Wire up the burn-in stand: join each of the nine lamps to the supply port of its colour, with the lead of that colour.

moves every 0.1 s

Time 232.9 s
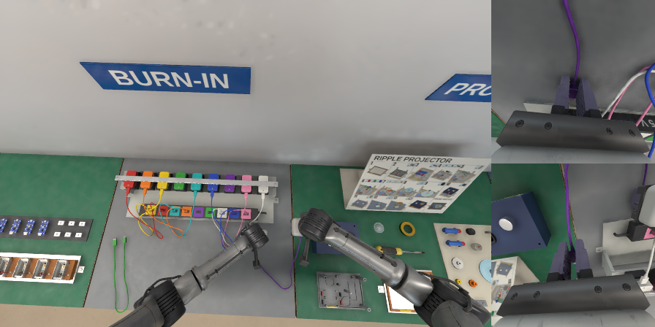C568 R548702263500600499400500506011e613641216 L507736260501600507400500510015e444660213 E500569

R500498503 L500491496500501500500
R501495506 L500481492502503500500e488501494
R501492509 L499470485505510501500
R501491510 L498462481509518503500
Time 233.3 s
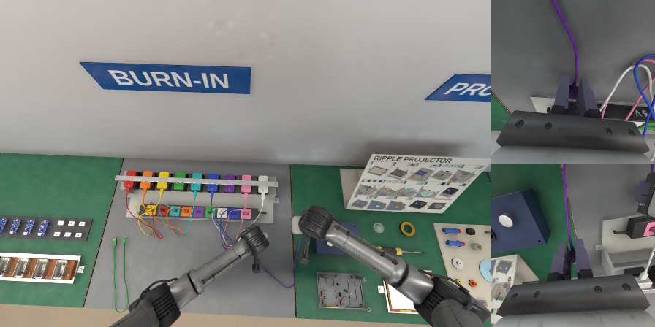C568 R549700265500600499400500506011e613641217 L507729257501599511401500516015e439661210 E500569

R500491510 L497458479511524504500
R500492510 L495459481513527506500
R500491511 L490465487514529509500
R499491511 L486472494514529511500
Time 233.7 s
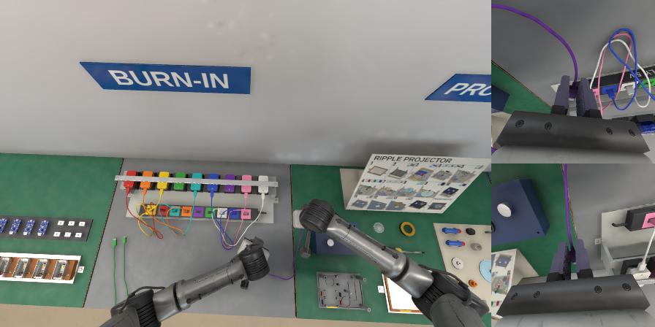C568 R549697270500600499400500506011e613641220 L505712250500596528414486549015e428660208 E500569

R493493509e496501511 L483477499514528512500e473495517
R486496506 L482479501514528513500e473494519
R479498504 L482479501514528513500e474492519
R475499502 L482480500514527513500e474491518
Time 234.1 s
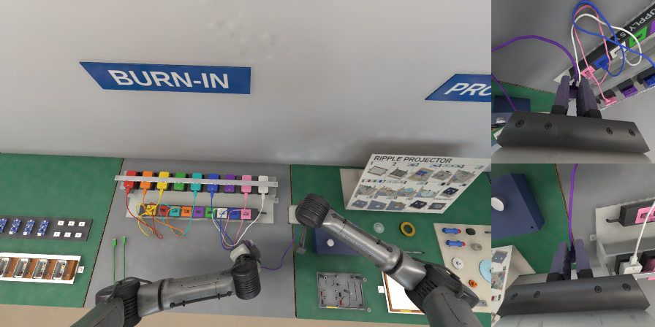C568 R544695272500600499400500506011e610643224 L497703249499588547444461573015e417657215 E500569

R473500502 L481481500514526513500
R472500502 L479482501514526515500
R472500502 L476485502513524518500
R472500502 L473488503514521520500
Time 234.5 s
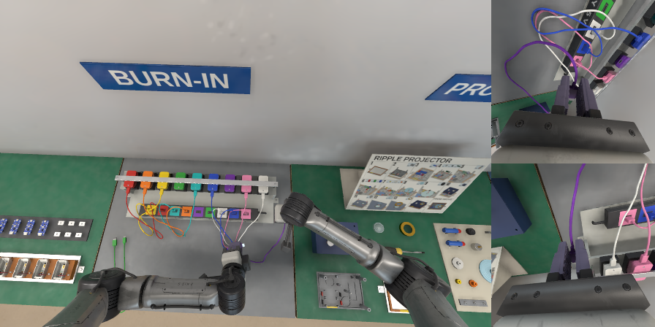C568 R533695273500600499400500506011e600647228 L489696250501578563483438577015e407653222 E500569

R473500502 L471490504514520522500
R473500502 L470491504514520523500
R472500502 L470491504514519523500e478485516
R472500502 L470491503514519522500
